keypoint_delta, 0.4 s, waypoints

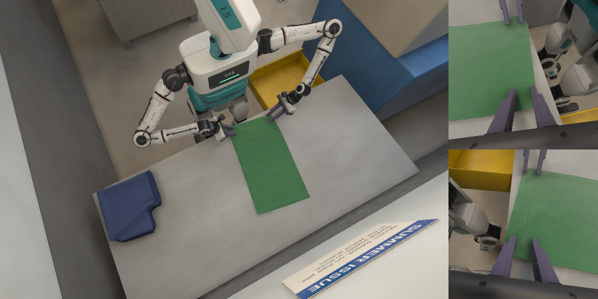R 20 1335 581, 58 78 23, 37 0 -93, 30. L 237 1334 668, -57 79 -22, -36 0 93, 31. Base. Camera 2154, -2 94 33, 100 2 0

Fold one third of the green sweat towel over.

R500503500502502490495501508 L500502501503500489495499508 B500500500
